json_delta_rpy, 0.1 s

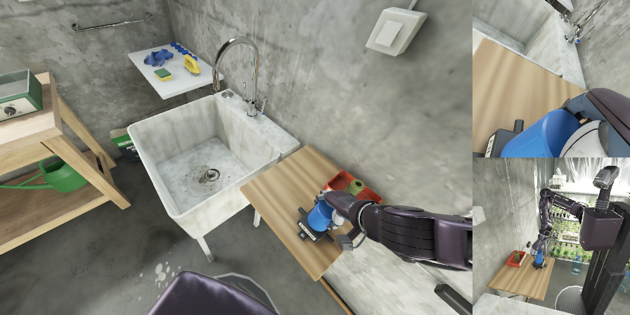R 392 -41 92, 0 0 -100, 71 70 0, 47, tips 12 12 105, 18 72 105, 3 72 105, -11 68 103, -23 70 92. Base. Camera 113 42 548, 52 37 -77, 58 -82 0

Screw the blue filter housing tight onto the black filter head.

{"arm": {"position": {"x": -1.5, "y": 0.3, "z": -0.8}, "rotation": {"roll": -0.1, "pitch": 0.6, "yaw": -8.6}, "grip": 0.40, "index": {"index_x": -0.1, "index_y": 0.8, "index_z": 1.0}}}
